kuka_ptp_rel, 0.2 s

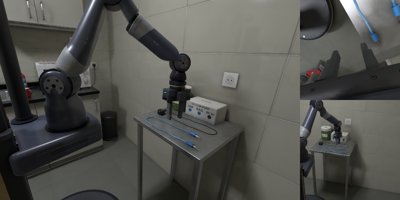R joints 42 38 88 -5 55 75, 384 -311 144, -7 -4 -100, 91 -40 -5, 44. Torso joints 529. Base. Camera -113 -610 402, 71 63 -31, 67 -74 3

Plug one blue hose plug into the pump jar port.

PTP_REL {A1 -6.65, A2 5.41, A3 -5.25, A4 -8.04, A5 -2.05, A6 4.14}
